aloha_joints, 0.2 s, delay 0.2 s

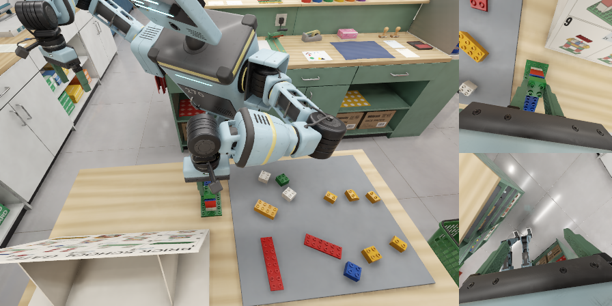R joints 13 133 37 108 131 -87 38, 434 -313 220, 0 0 -100, 0 -100 0, 110. L joints 128 52 -81 103 -84 102 86, 511 277 94, 0 0 -100, 56 -83 0, 31. Torso joints 335. Base. Camera 789 495 625, -60 -33 -73, -49 87 0
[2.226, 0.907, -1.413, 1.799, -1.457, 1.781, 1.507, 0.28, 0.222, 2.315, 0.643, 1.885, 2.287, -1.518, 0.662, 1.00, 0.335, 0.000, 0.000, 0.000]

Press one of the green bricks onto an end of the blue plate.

[2.203, 0.912, -1.420, 1.807, -1.475, 1.760, 1.506, 0.01, 0.219, 2.318, 0.643, 1.882, 2.287, -1.517, 0.661, 1.00, 0.335, 0.000, 0.000, 0.000]
